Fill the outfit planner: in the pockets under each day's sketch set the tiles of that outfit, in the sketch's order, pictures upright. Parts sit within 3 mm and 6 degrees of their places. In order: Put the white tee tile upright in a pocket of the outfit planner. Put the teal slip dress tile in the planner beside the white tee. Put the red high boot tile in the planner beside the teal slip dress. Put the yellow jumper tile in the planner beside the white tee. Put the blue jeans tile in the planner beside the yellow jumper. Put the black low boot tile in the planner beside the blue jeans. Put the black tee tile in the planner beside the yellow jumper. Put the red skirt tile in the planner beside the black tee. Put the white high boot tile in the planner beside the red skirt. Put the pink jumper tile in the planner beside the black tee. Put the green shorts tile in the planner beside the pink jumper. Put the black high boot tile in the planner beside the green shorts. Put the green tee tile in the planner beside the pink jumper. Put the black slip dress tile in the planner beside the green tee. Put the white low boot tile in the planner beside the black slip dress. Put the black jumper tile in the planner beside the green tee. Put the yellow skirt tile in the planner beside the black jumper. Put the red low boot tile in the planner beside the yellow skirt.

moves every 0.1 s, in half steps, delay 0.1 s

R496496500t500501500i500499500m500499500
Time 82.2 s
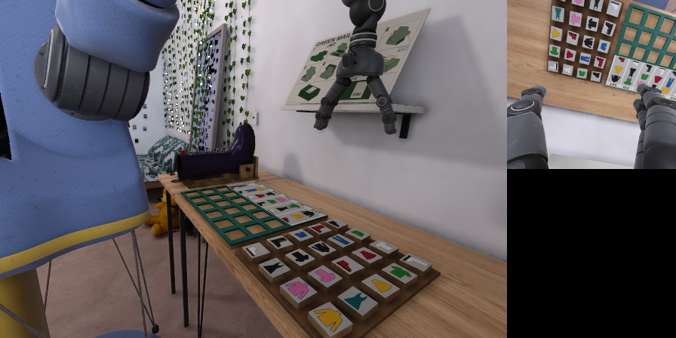C514 R563506402500600499433500574153t500408677i515590678m485590678e520388303

R496498498t500509500i500491500m500491500
R496500498t500512500i500488500m500488500
R498502498t500511499i500489499m500489499
Rt500508499i500490499m500490499
Rt500506500i500489500m500489500
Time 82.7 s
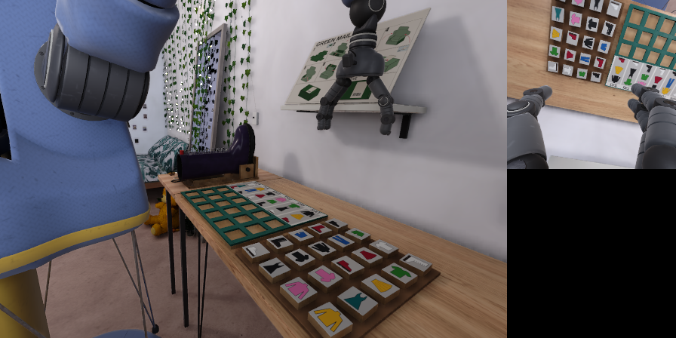C514 R563506401499600499433500574133t500421677i515577678m485577678e520389303

R496496500t500506500i500488500m500488500
Rt500506500i500488500m500488500
Rt500507500i500488500m500488500
R496496500t500508500i500488500m500488500
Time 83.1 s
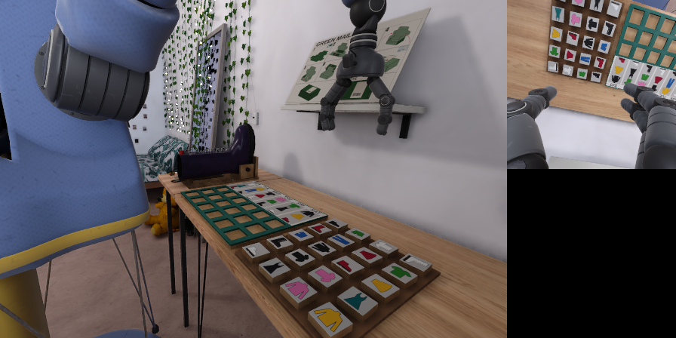C514 R563506401499600499433500574111t500429677i515562678m485562678e520389303

R494494500t500509500i500488500m500488500
Rt500509500i500488500m500488500
Rt500509500i500488500m500488500
Rt500509500i500488500m500488500
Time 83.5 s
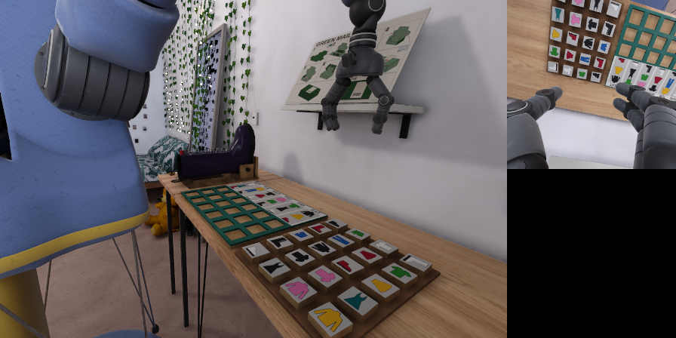C514 R563506401499600499433500574086t500440677i515548678m485548678e519389303

Rt500510500i500495500m500495500
Rt500510500i500495500m500495500
Rt500512500i500496500m500496500
Rt500512500i500497500m500497500
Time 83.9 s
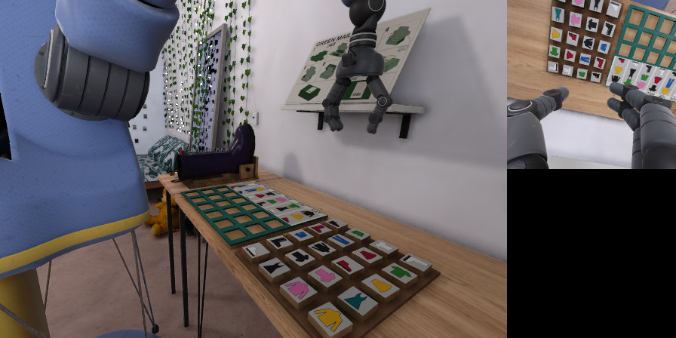C514 R563506401499600499433500574065t500452677i515539678m485539678e519389303

Rt500503499i500496499m500496499
R496498500t500511498i500490498m500490498
Rt500504500i500498500m500498500e508500498
Rt500511498i500495499m500495499
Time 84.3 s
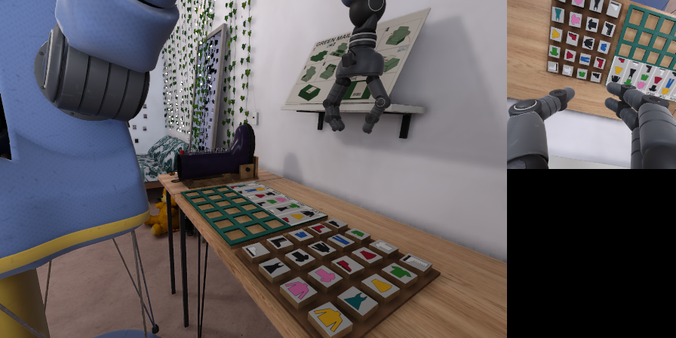C514 R563506401499600499433500574047t500463676i515532677m485532677e520388303

Rt500498501i500505501m500505501e510496500
Re512496499
Re514492499
Re514494499
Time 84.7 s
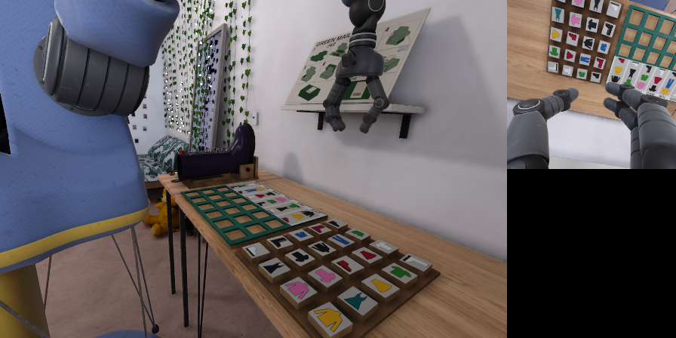C514 R563506401499600499433500574049t500464676i515535678m485535678e521386303

Rt500499500e514492499
Re516490499
Re518488499
Re520488501
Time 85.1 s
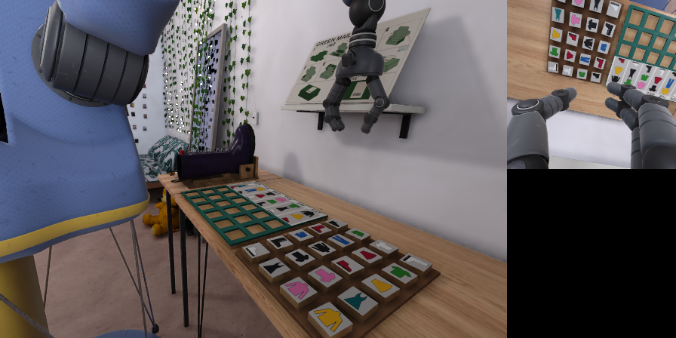C514 R563506401499600499433500574051t500462677i515536678m485536678e524383304

Re520486501
R498498500e520484501
Re520484503
Re520484503
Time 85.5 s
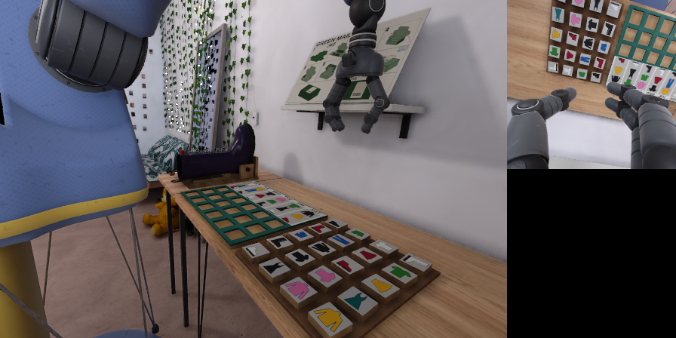C514 R563506401499600499433500574051t500462677i515536678m485536678e528378305

Re520484501
R496498500e522484503
Re522482503
Re522482503
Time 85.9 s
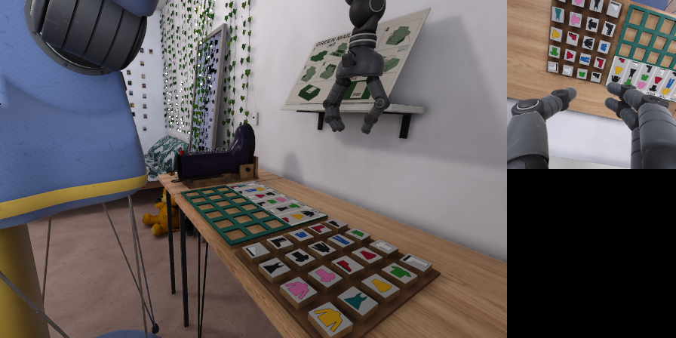C514 R563506401499600499433500574051t500462677i515536678m485536678e531373306

Re522482505
Re522482505
Re522482505
Re522482505
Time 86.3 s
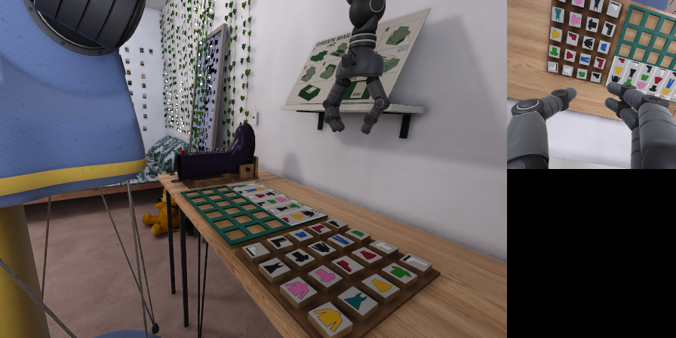C514 R563506401499600499433500574051t500462677i515536678m485536678e536368308

Re522482507
Re522482507
Re522482507
Re522482507
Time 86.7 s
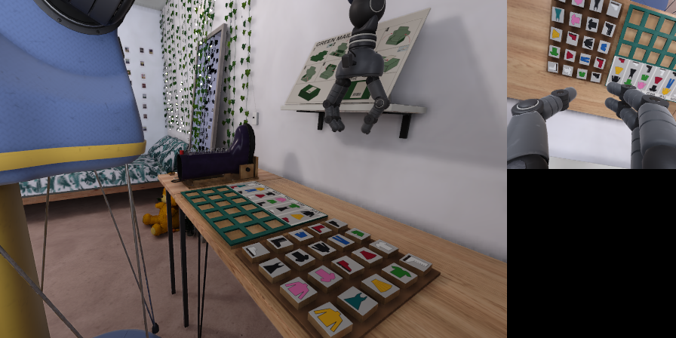C514 R563506401499600499433500574051t500462677i515536678m485536678e540363310

Re522482507
R498496500e520482509
Re520484509
Re520486507
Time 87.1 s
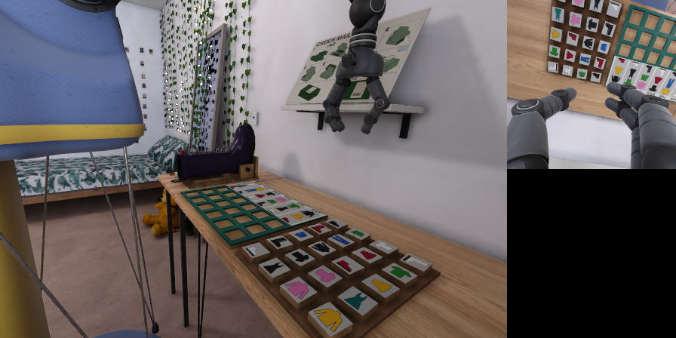C514 R563506401499600499433500574051t500462677i515536678m485536678e544358313

Re520486507
Re518484509
Re518484509
Re518486509
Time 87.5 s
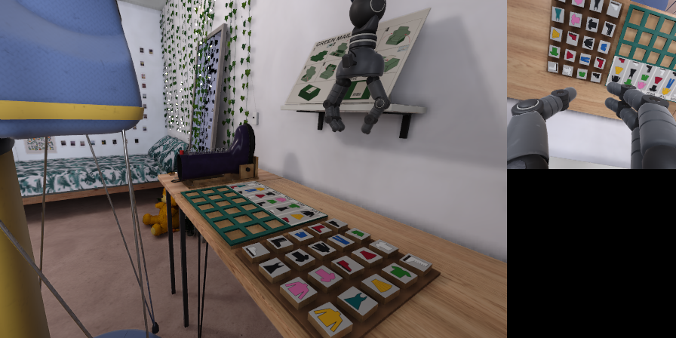C514 R563506401499600499433500574051t500462677i515536678m485536678e548353316

Re518486509
Re518486509
Re518488509
R496494502e516490507
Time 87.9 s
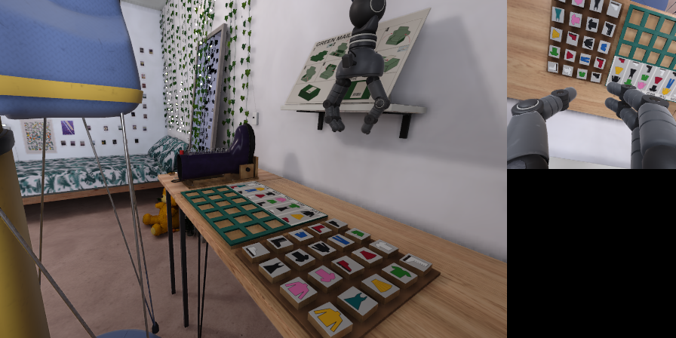C514 R563506401499600499433500574051t500462677i515536678m485536678e551349319

Re512494503
R496496500e510496504
Re508496502
Re508496502
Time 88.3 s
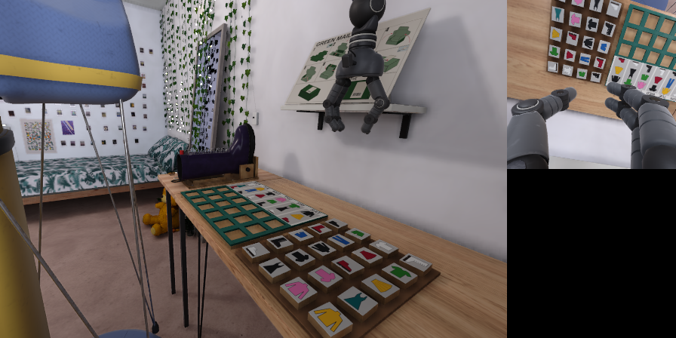C514 R563506401499600499433500574051t500462677i515536678m485536678e553346320

hold
Re506500500
hold
R498494500e506500500
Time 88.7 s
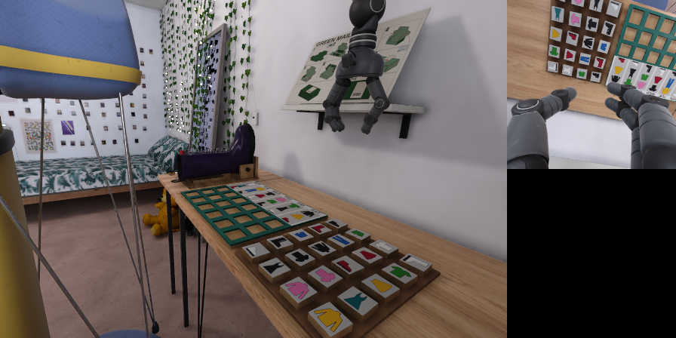C514 R563506401499600499433500574051t500462677i515536678m485536678e554345321

hold
hold
hold
hold
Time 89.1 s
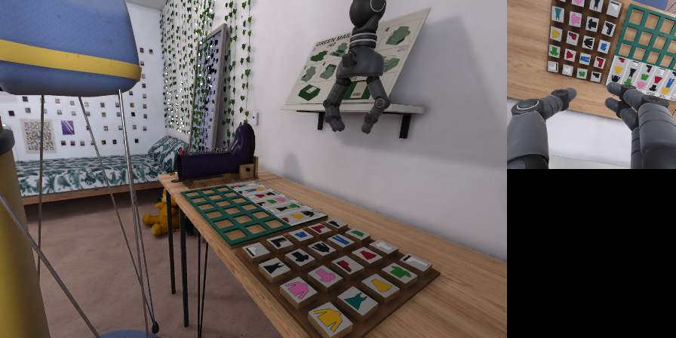C514 R563506401499600499433500574051t500462677i515536678m485536678e555345321

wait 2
R498496498
R500494496
R502494494500500498500
R504494492
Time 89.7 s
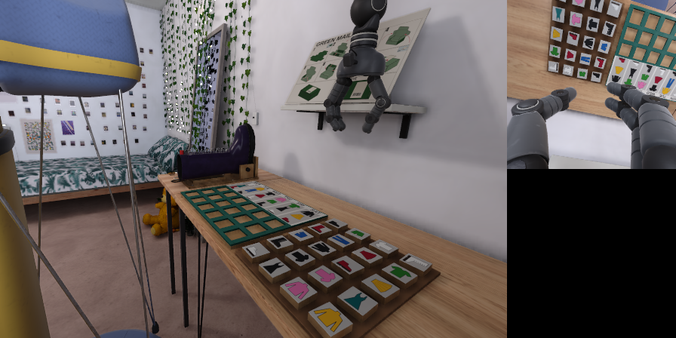C514 R564505400500600499433500574051t500462677i515536678m485536678e554345320

R504494490500500498500
R505492486
R507492484500500498500
R509490482
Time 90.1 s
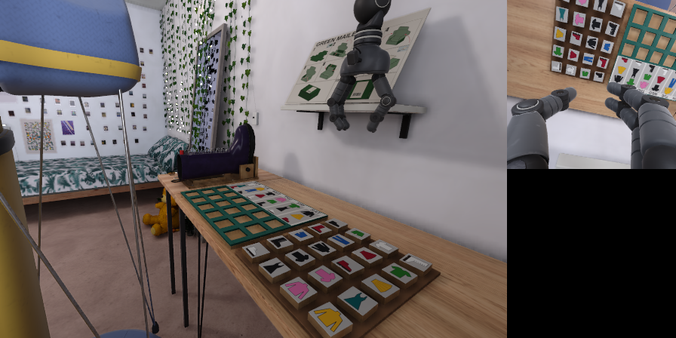C514 R566505397501600499433501574051t500462677i515536678m485536678e553345317

R511490481500500496500e493496486
R513490477498500496500
R513490475498498496500
R515488473
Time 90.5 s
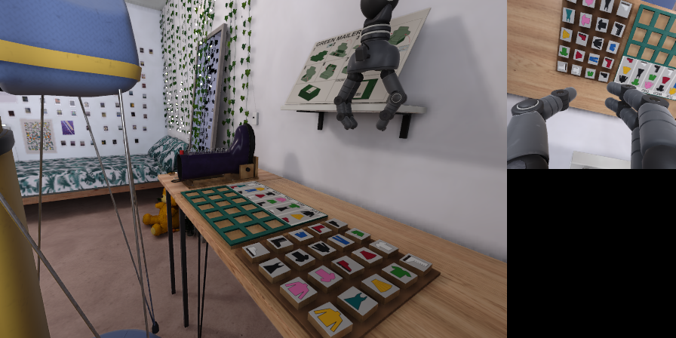C514 R569503392503600499432503573051t500462677i515536678m485536678e551343313

R515490469500500496500
R514490467500500496500
R514488465498498496500e489498475
R514488465498498496500e487496477
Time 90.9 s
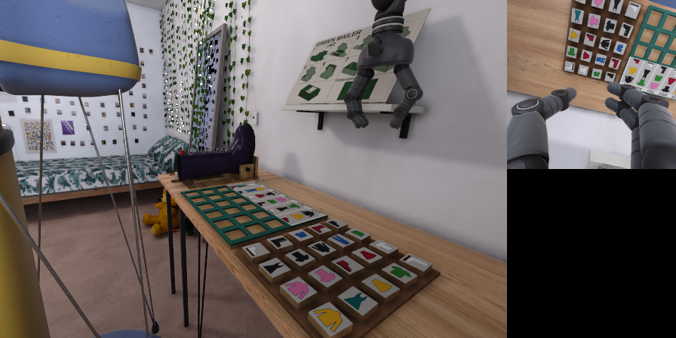C514 R573501385505600499432505573051t500462677i515536678m485536678e549343306

R514490465
R514490463498498496500
R514490459
R512492457498498496500
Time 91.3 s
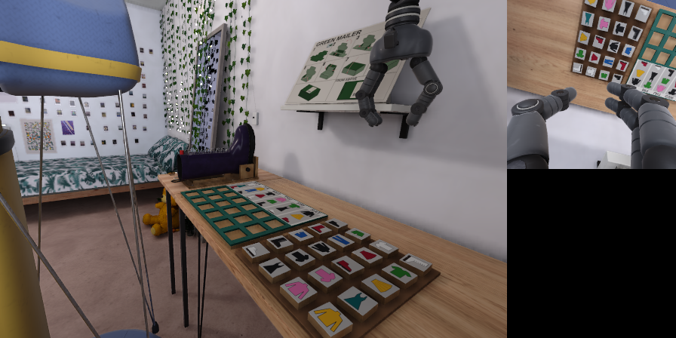C514 R577500377507600498431507572051t500462677i515536678m485536678e545343299

R512492457500498496500
R510494457500498496500
R510496455498498496500
R508496456
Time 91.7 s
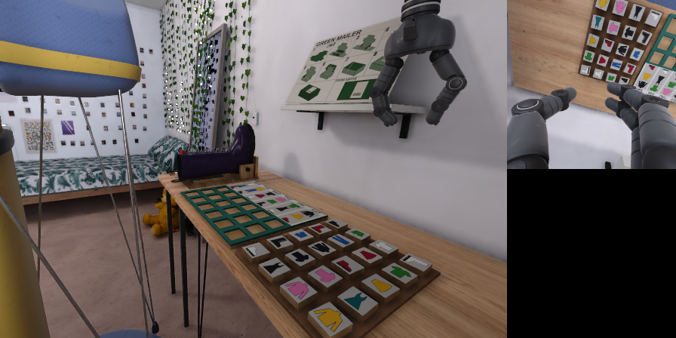C514 R580499367510599498430508571051t500462677i515536678m485536678e541345289

R506496458498498498500
R504500458498496498500
R504502458498496498500e486522459
R502502458500496498500e484526457
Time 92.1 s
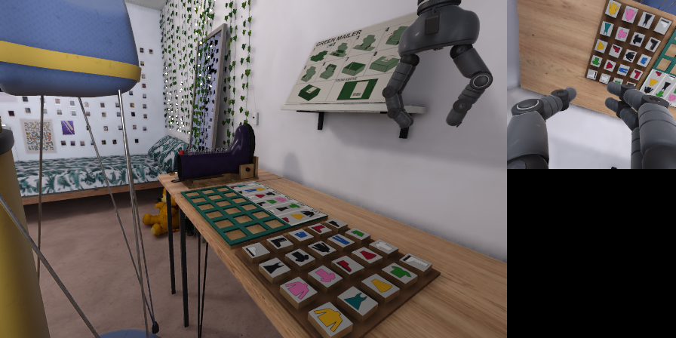C514 R582500357511599497428510569051t500462677i515536678m485536678e537347281

R498506458500496498500e482524455
R496508458498494498500e486528463
R496510460498494500500e486530463
R494512464498494500500e486532461
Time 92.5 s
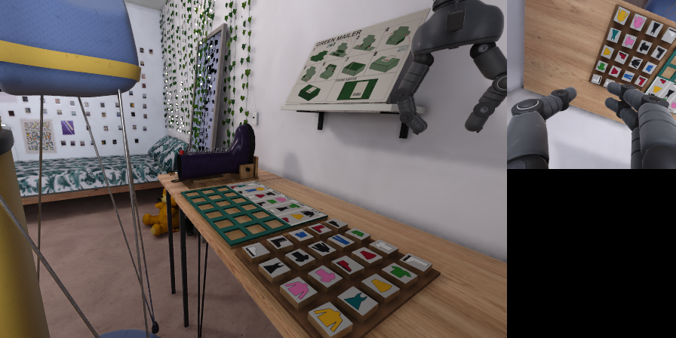C514 R582502348511599498425510566051t500462677i515536678m485536678e532352271

R492514466498494500500e486534461
R489516469500494502500e486534463
R489518471500492502500e488540465
R487520473500492502500e488542465
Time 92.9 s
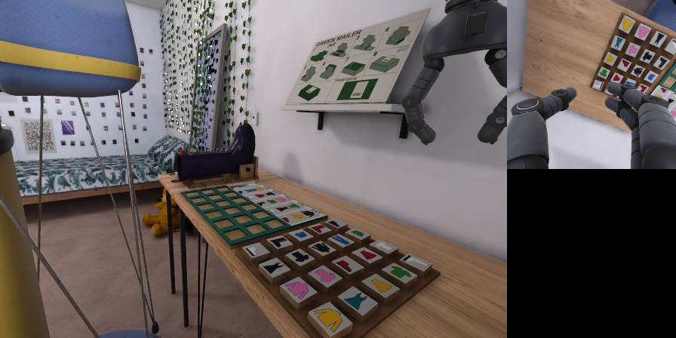C514 R580506341510599499422509562052t500462677i515536678m485536678e529358263

R485524477498492502500e492546468
R485524481500490500500e491544470
R485524483500488502500e491544470
R481526487500488502500e493546474
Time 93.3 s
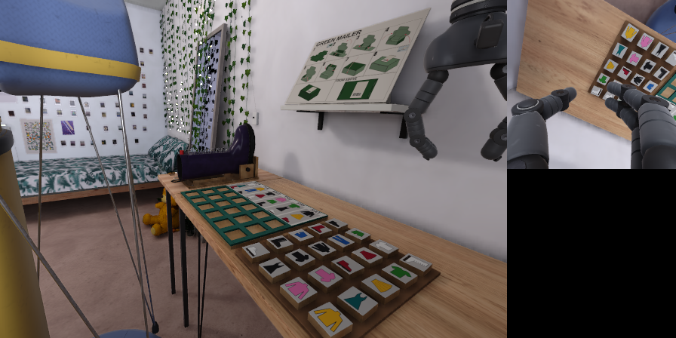C514 R578512336509600500417507556052t500462677i515536678m485536678e526367257

R482528491500490502500e495548476
R482528495500488502500e495548478
R482528497500488504500e499546484
R480530499500486504500e499548484
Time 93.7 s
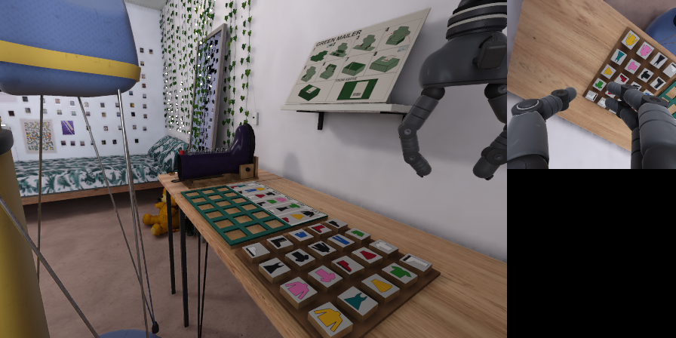C514 R574519335506600501413505548052t500462677i515536678m485536678e525377252

R482528501500486502500e497544484
R480528507500486502500e502546490
R480526509500486502500e504544494
R482526511502484502500e502544494
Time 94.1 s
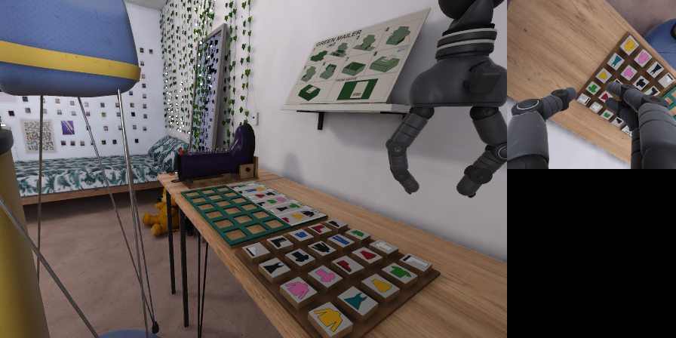C514 R570526336504600502408503538052t500462677i515536678m485536678e525386250

R484526511502484502500e500542492
R483524513500484502500e504542496
R485522517500484502500e508542502
R485522519500482502500e508538502
